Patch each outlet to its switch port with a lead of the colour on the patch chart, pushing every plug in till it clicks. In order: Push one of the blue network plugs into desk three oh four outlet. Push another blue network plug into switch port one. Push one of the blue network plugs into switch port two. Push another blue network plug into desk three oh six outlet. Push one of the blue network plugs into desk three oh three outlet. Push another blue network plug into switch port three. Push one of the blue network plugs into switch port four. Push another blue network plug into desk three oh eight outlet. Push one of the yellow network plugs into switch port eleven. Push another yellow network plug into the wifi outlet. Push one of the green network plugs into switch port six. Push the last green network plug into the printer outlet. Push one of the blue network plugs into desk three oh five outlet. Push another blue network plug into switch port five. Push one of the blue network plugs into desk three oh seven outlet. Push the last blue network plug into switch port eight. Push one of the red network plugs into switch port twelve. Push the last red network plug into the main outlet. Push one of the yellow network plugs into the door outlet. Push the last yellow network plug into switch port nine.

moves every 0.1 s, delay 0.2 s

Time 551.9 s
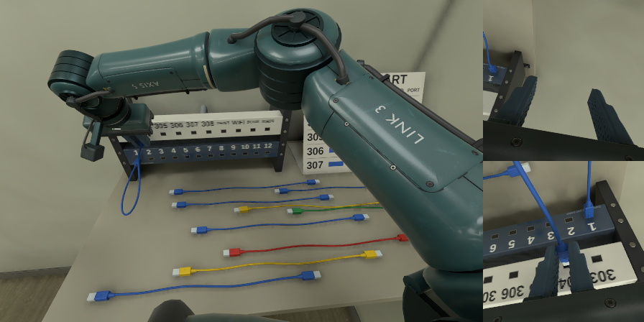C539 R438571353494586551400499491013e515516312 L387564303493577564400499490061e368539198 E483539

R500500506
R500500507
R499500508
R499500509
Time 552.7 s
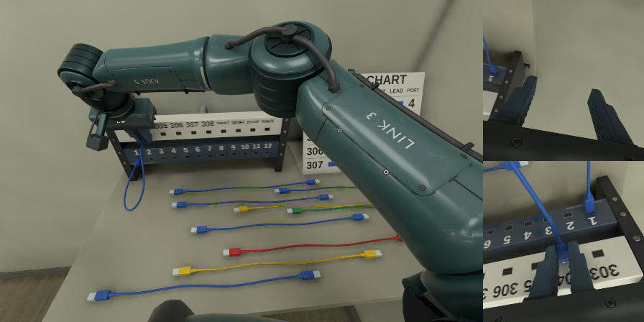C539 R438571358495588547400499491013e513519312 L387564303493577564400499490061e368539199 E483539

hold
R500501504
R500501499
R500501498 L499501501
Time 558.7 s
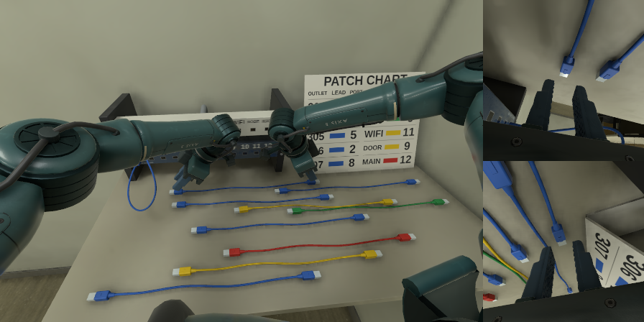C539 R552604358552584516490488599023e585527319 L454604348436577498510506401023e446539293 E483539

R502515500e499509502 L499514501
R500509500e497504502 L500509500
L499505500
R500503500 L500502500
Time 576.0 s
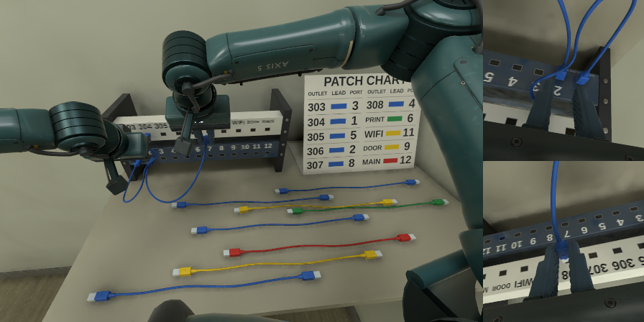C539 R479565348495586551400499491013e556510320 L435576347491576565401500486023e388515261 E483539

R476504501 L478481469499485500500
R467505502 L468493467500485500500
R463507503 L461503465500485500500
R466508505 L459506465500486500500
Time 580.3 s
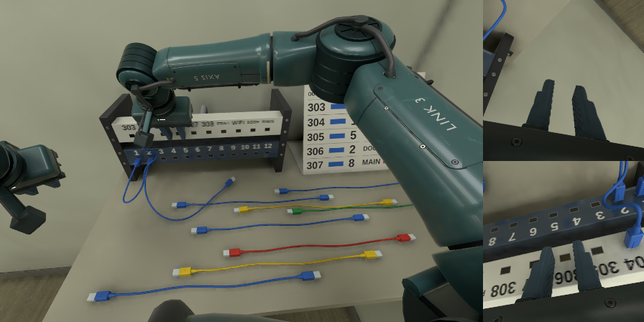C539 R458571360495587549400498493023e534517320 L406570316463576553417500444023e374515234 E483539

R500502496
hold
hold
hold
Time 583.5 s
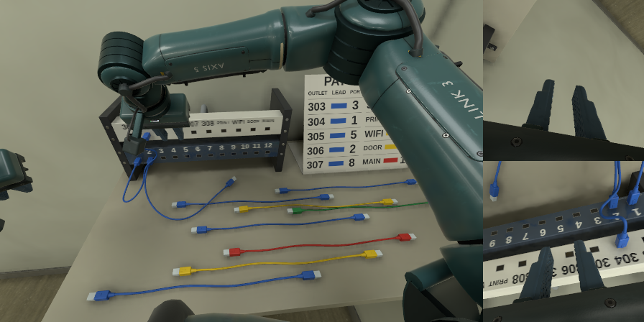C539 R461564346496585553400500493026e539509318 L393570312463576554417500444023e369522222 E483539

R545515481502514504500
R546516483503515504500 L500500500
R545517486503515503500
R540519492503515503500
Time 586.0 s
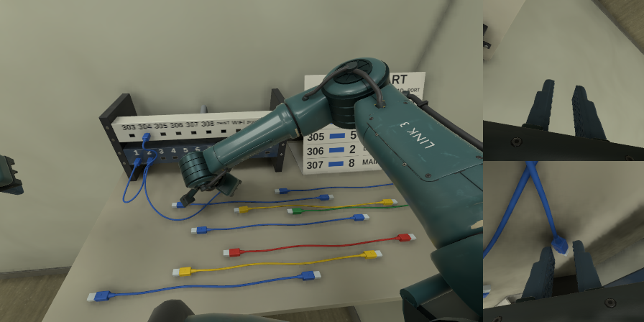C539 R491609357524575562419480556023e543531325 L391570312463576553417499444023e369523221 E483539

hold
R500501500500500500484
hold
hold
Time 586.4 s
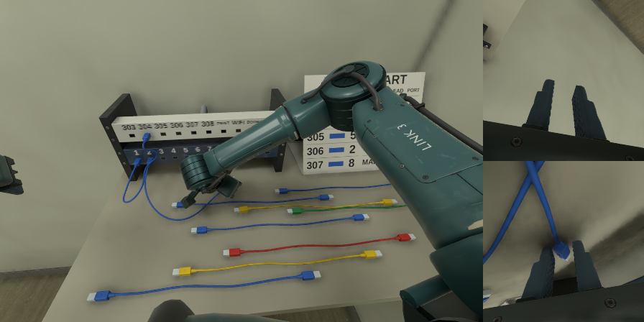C539 R491610357524575562419480556022e543532326 L391570312463576553417499444023e369523221 E483539

hold
hold
R500498498
R500493496500499500500
R499485491499498499500
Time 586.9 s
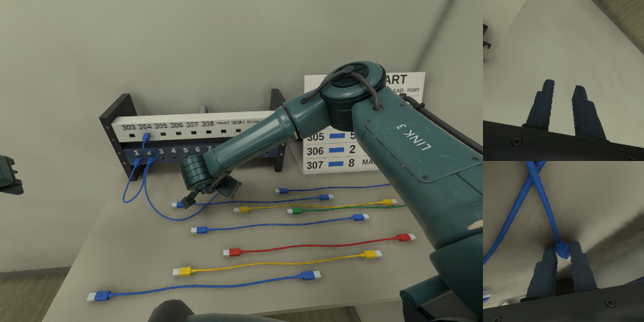C539 R491610357524575562419480556017e543531325 L391570312463576553417499444023e369523221 E483539

R498479487498497497500
R495472482497493495500
R491468479496489493500
R487465478495487491500
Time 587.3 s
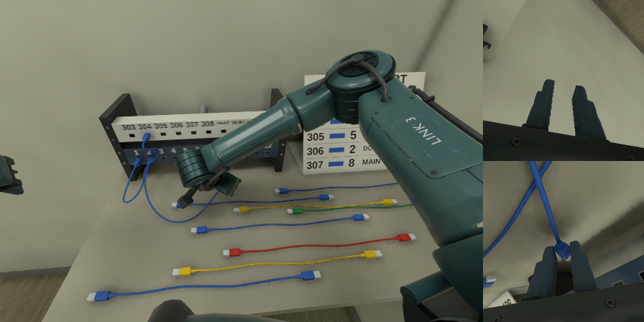C539 R490602352523576561416484551017e544526325 L391570312463576553417499444023e369523221 E483539

R485465479495486489500
R481465484495485488500
R478465489496485489500
R474465495497485489500
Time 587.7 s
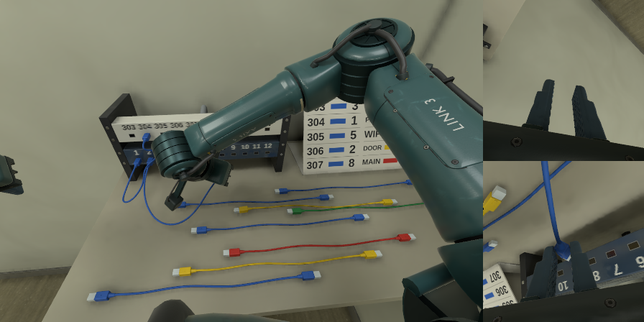C539 R484587343521577560406500533017e541516321 L391570312463576553417499444023e369523221 E483539

R471466498497485489500
R470467500498486489500
R473470500499486490500
R480477500500489492500
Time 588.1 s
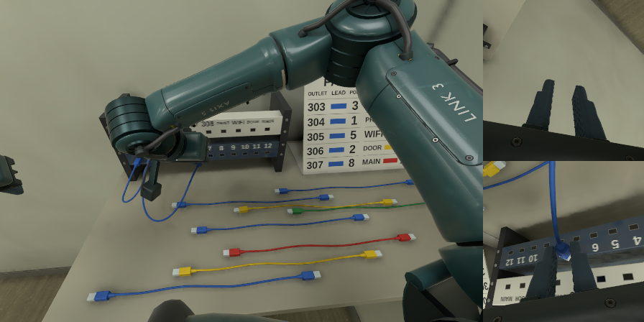C539 R472572342520577561402516512017e533510317 L391570312463576553417499444023e369523221 E483539

R487485500500493495500
R493493500
R497497501500499499500
hold
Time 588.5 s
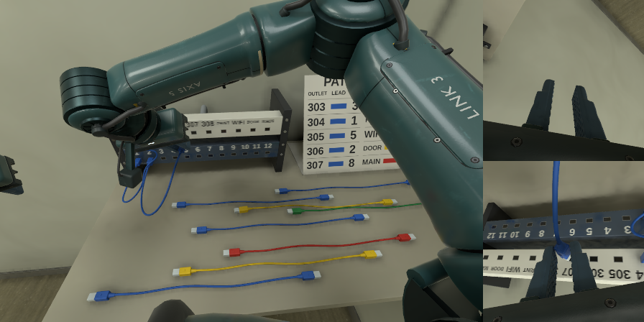C539 R466565342519575563403524501017e528507314 L391570312463576553417499444023e369523221 E483539

hold
R499501501500499498500
R498502504500499494500
R495504507500498489500
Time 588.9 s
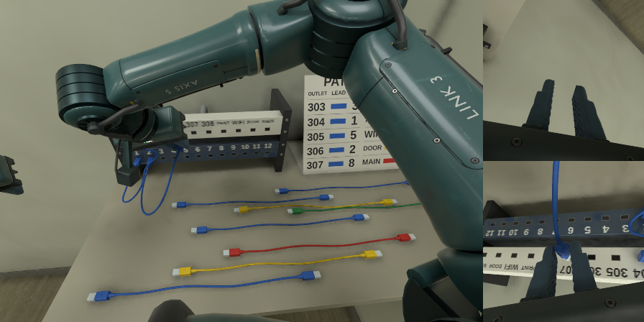C539 R466565342520575563403526500017e527507314 L391570312463576553417499444023e369523221 E483539

R493505510501497485500
R491506511501496483500
R491506512501496482500
R491506513502496483500
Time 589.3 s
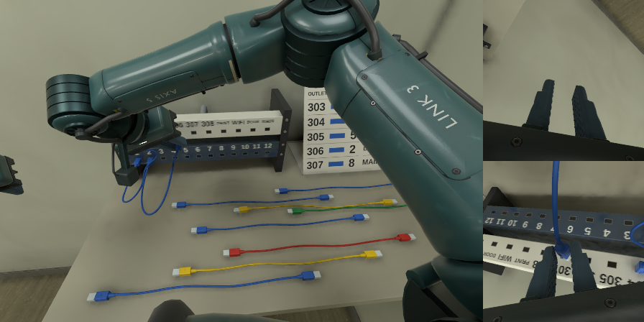C539 R463567346532570564410544496017e518510311 L391570312463576553417499444023e369523221 E483539

R491505514502496484500
R492505516502497489500
R494505517501498493500
R496504515
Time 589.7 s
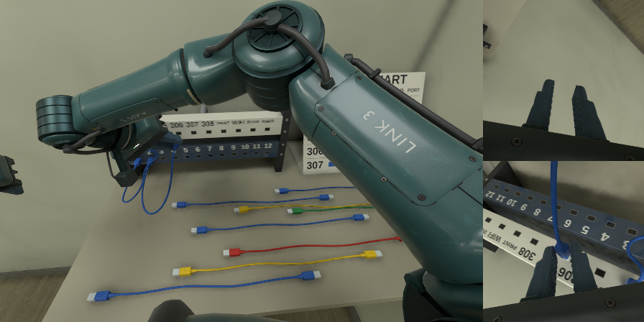C539 R459570351543560567422563493017e508516307 L391570312463576553417499444023e369523221 E483539

R497503511
hold
hold
hold
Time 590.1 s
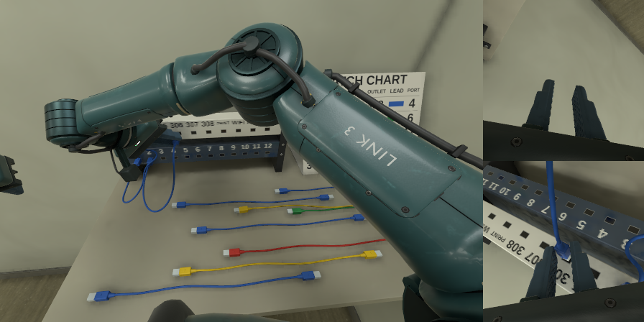C539 R458571356544559568424565492017e506519306 L391570312463576553417499444023e369523221 E483539

hold
R500500502
R500500503499501500500
R500500504
R500500504
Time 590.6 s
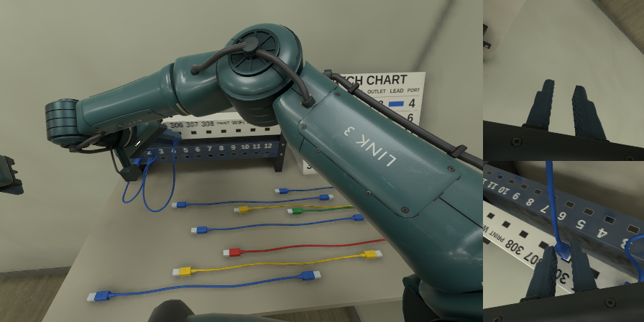C539 R458571357543559568424565492017e506519306 L391570312463576553417499444023e369523221 E483539

R500500505
R499500506
R499500506
R499500505
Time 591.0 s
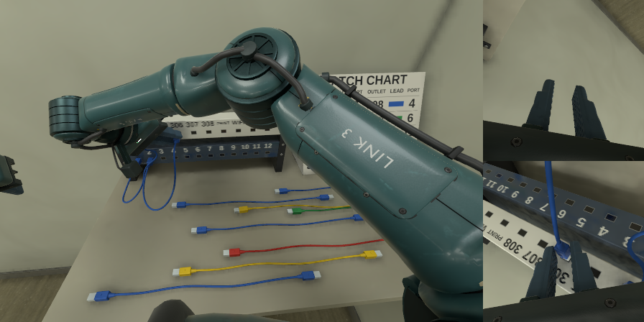C539 R458571358544560567424564492017e505520306 L391570312463576553417499444023e369523221 E483539

hold
hold
hold
R499500507
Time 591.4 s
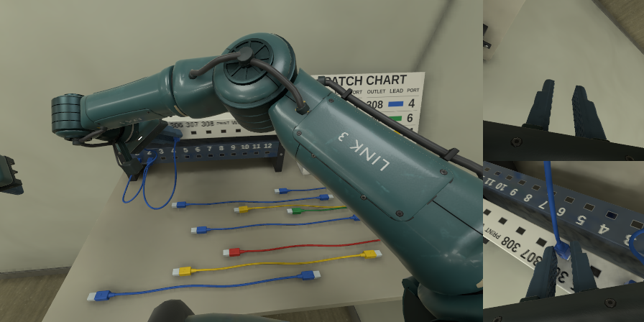C539 R458571360544560567424565493017e505521306 L391570312463576553417499444023e369523221 E483539

R499500510
R499500512
R499500514
hold
hold
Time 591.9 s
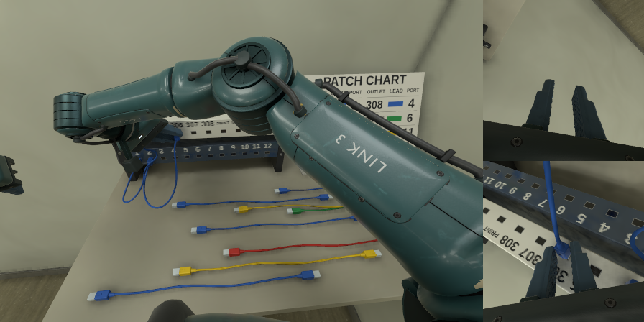C539 R458571362545560566424565492017e504522307 L391570312463576554417500444023e369523221 E483539

R499500503
R500500497
R500500496
R500500496
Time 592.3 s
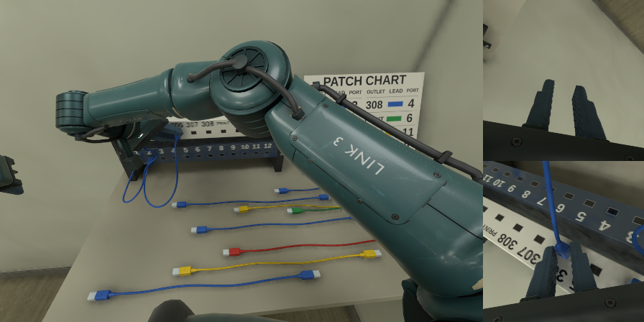C539 R458571362545560566424565492017e504522306 L391570312463576553417499444023e369523221 E483539

hold
hold
R500500496499500500510
R500500496499500500506
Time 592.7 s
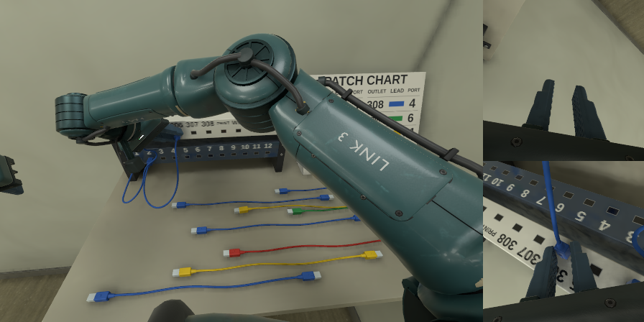C539 R458571361544559568424564493017e505521306 L391570312463576553417499444023e369523221 E483539

hold
hold
R500500500
R498497496
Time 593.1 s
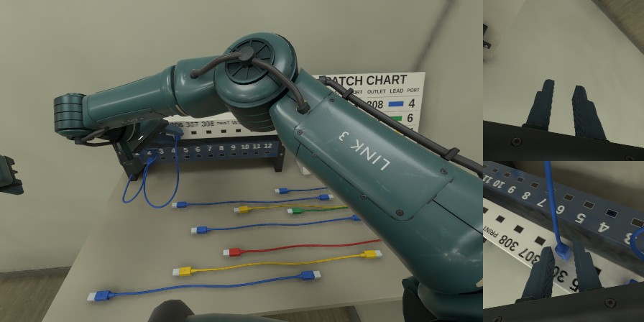C539 R458571361544560567424564492023e505521306 L391570312463576553417499444023e369523221 E483539

R496493492
R496489486500502501500
R500488482500504502500
R513491483500508503500
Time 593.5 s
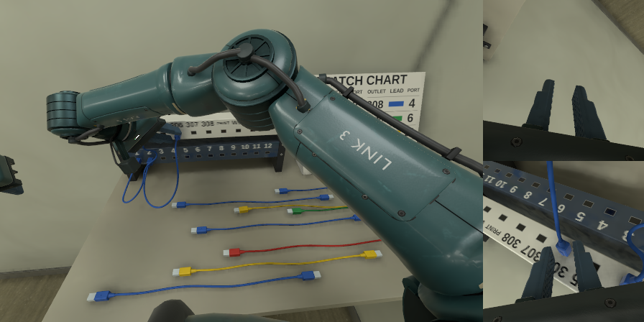C539 R457569357544560567423564493023e504519305 L391570312463576553417499444023e369523221 E483539

R528495487500512505500 L501500500500499500500
R540499490500516507500 L508501500499497500500
R545501491501518508500 L517503500499494500500
R547502492501519508500e532481510 L530506499499490499500
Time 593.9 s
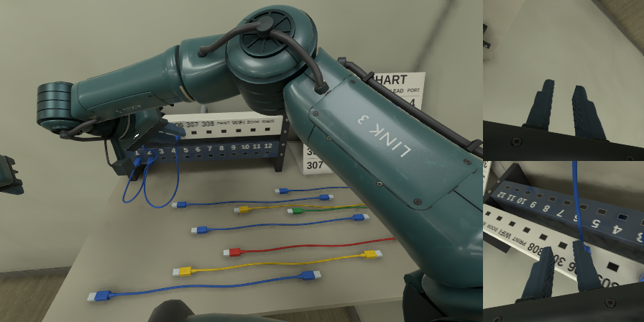C539 R466566351549563560419559505023e512514308 L392570312462576552418499442023e369522222 E483539

R547502492502519508500e530475503 L540509498499485499500e520475548
R548502492502519508500e531475501 L548510498498482499500e528473560
R548503491502518507500e534482504 L551510498498482499500e536478563
R547503492503518507500 L552511498498481498500e540485561
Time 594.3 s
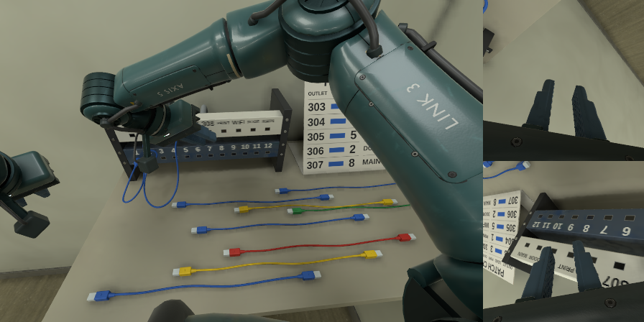C539 R485567348556568548417549528023e525505311 L408574311454578543431499428023e377513241 E483539

R547503491503518507500 L552511498499481498500e544492557
R547502491504519507500 L552511498499481498500e547497552
R547501491504518506500 L552511498499481497500
R546501491505518506500 L552512498499481497500
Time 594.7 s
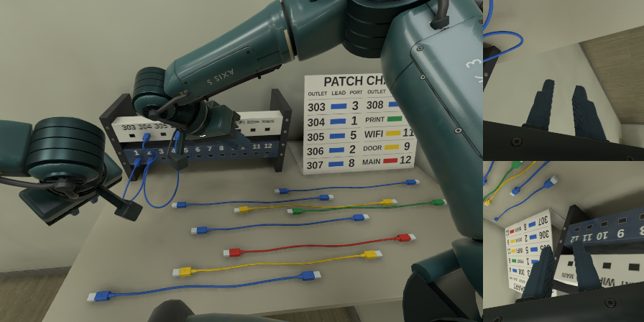C539 R505568344560571536423538551023e541500313 L430578310447580528453499412023e395509265 E483539

R545502491505518506500 L551514497500481497500
R545505492505518505500 L548519496500482498500
R543508494506518505500 L545524495500482498500
R539516497506518504500 L542529495500482497500
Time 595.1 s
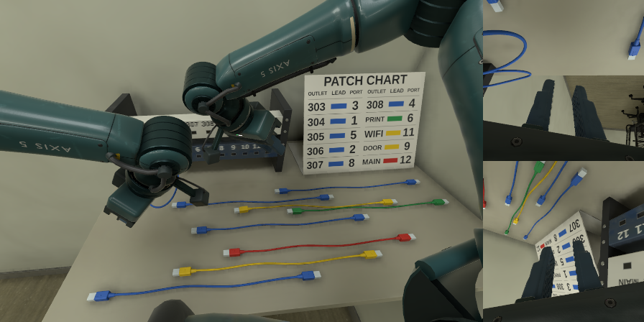C539 R524569341562574526436528572023e558499313 L451585309445582512479500402023e414513281 E483539

R534524500507518504500 L539532495500483497500
R531531502507518504500 L530535499500486498500
R529535503507518503500 L521534505500490498500
R529537504507518503500 L510528515
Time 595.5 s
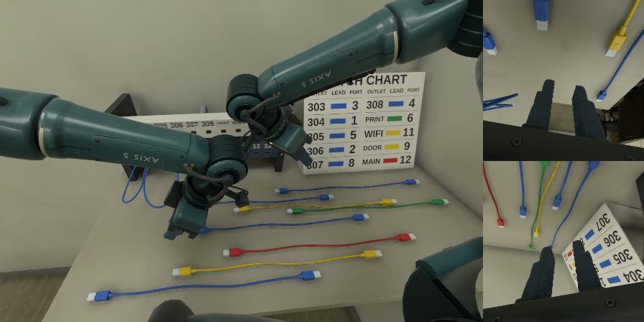C539 R539578340563576517456516588023e570503314 L467598307446584498503499400023e429524289 E483539

R528536505507518502500e519526507 L501520523
R527534504507517502500e521531507 L497510531
R525532504507515501500e521530505 L497504536
R519525503506511501500e514522503 L497500538
